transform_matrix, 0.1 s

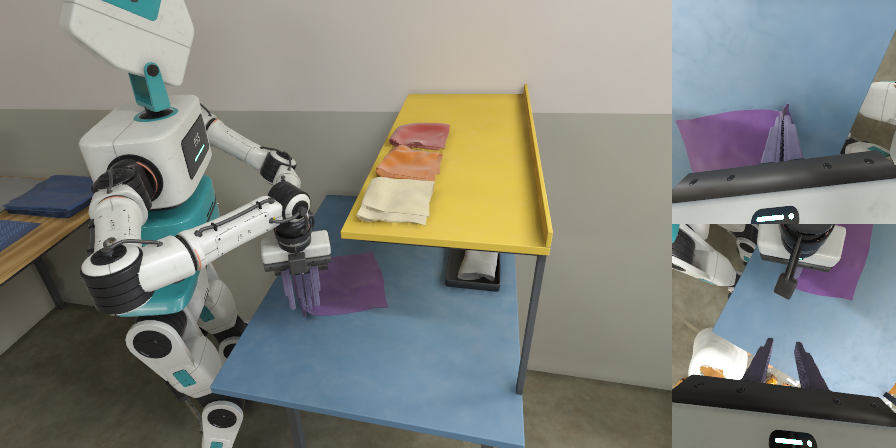R 389 -314 183, -2 14 -99, 99 11 0, 40. L 369 -142 25, -1 -1 -100, -100 -10 1, 3. Base. Camera 497 -1097 841, -3 85 -52, 100 -2 -9
right matrix: -0.108 0.994 -0.016 0.389 0.985 0.109 0.136 -0.314 0.137 -0.001 -0.991 0.183; gripper: 0.040
left matrix: 0.095 -0.995 -0.010 0.369 -0.995 -0.095 -0.006 -0.142 0.005 0.011 -1.000 0.025; gripper: 0.003
base: 0.000 0.000 0.000

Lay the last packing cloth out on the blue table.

left matrix: 0.104 -0.995 -0.002 0.369 -0.995 -0.104 -0.009 -0.142 0.009 0.003 -1.000 0.026; gripper: 0.026
